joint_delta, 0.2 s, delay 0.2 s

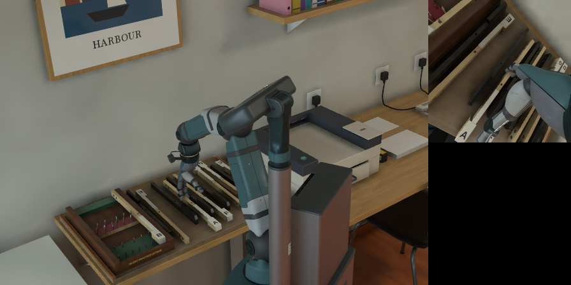R joints 32 20 102 57 -2, 439 -218 71, -53 29 -80, 70 -39 -60, 96, tips 16 -36 106, 23 130 106, 1 131 107. Torso joints 476. Base. Camera -566 1290 1233, 46 -76 -47, -87 -49 -5

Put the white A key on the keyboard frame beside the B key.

R488460452587512500t500500500i492499501m507500501 B500500500
